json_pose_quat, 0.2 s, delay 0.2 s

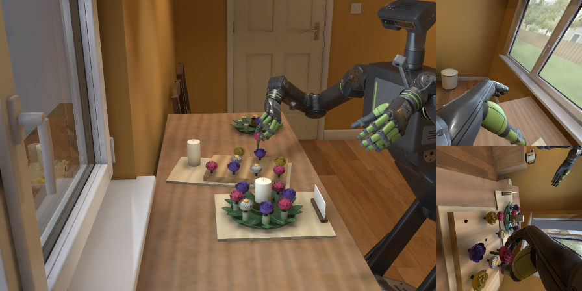R 444 -261 981, 67 2 -74, -1 100 1, 33, tips 15 23 124, 23 71 125, 6 72 125, -10 43 56, -22 42 51. L 441 330 1188, 78 -34 -53, -43 -90 -6, 96, tips 15 12 123, 21 -106 124, 4 -106 125, -13 -107 122, -28 -104 102. Base. Camera 1128 1278 1585, -30 -88 -36, -95 32 -1
{"right": {"position": [0.444, -0.261, 0.981], "rotation": [0.361, -0.003, 0.933, 0.008], "gripper": 0.033, "thumb": [0.015, 0.023, 0.124], "index": [0.023, 0.071, 0.125], "middle": [0.006, 0.072, 0.125], "ring": [-0.010, 0.043, 0.056], "little": [-0.022, 0.042, 0.051]}, "left": {"position": [0.441, 0.330, 1.188], "rotation": [0.081, 0.850, -0.210, 0.476], "gripper": 0.096, "thumb": [0.015, 0.012, 0.123], "index": [0.021, -0.106, 0.124], "middle": [0.004, -0.106, 0.125], "ring": [-0.013, -0.107, 0.122], "little": [-0.028, -0.104, 0.102]}, "base": [0.000, 0.000, 0.000]}

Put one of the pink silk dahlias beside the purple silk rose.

{"right": {"position": [0.396, -0.355, 0.980], "rotation": [0.427, 0.078, 0.900, -0.032], "gripper": 0.018, "thumb": [0.015, 0.032, 0.122], "index": [0.023, 0.067, 0.124], "middle": [0.006, 0.066, 0.124], "little": [-0.021, 0.042, 0.051]}, "left": {"rotation": [0.080, 0.850, -0.210, 0.476]}}
